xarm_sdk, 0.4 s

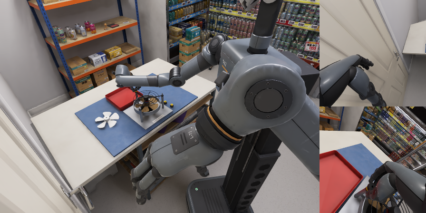R 531 -539 164, 1 0 -100, -71 -70 0, 22, tips 17 25 124, 25 63 125, 6 64 124, -13 40 66. L 429 415 615, 0 0 -100, -100 0 0, 96, tips 17 13 122, 29 -106 123, 6 -107 125, -18 -107 121. Base. Camera 459 601 946, -6 -76 -65, -99 12 -5
right.set_servo_cartesian([530.7, -539.2, 164.4, -179.7, -0.4, -45.3])
right.set_gripper_position(191)
right.move_thumb(16.6, 25.5, 124.1)
right.move_index(24.9, 62.7, 124.9)
right.move_middle(5.6, 64.3, 124.5)
right.move_ring(-13.1, 40.4, 66.5)
left.set_servo_cartesian([428.6, 415.5, 615.2, -180.0, 0.0, -90.0])
left.set_gripper_position(850)
left.move_thumb(16.9, 12.7, 121.9)
left.move_index(29.1, -106.0, 123.5)
left.move_middle(5.6, -106.9, 124.6)
left.move_ring(-18.0, -107.0, 121.0)
base.move(0.0, 0.0, 0.0)

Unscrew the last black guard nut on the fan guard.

right.set_servo_cartesian([532.1, -538.9, 164.9, -179.8, -0.4, -35.9])
right.set_gripper_position(16)
right.move_thumb(19.3, 50.8, 115.4)
right.move_index(23.9, 52.4, 120.5)
right.move_middle(5.6, 52.3, 119.6)
right.move_ring(-13.1, 40.4, 64.0)
left.set_servo_cartesian([429.1, 416.0, 614.8, -180.0, 0.0, -90.0])
